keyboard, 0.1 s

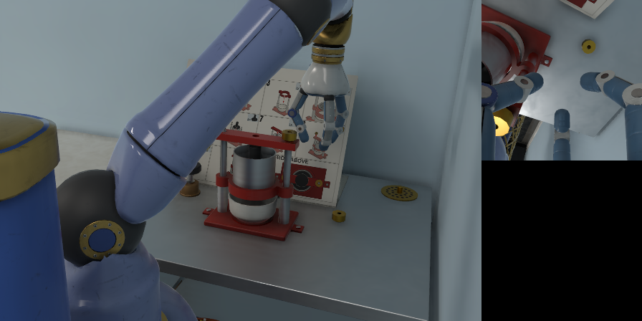R 164 326 954, -1 100 -1, 91 0 -42, 44, tips 0 -30 146, 26 15 147, -26 15 147. Base. Camera 510, 1 37 93, 100 -3 0

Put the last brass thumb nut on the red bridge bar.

> d8 f18 w5 q11 x1
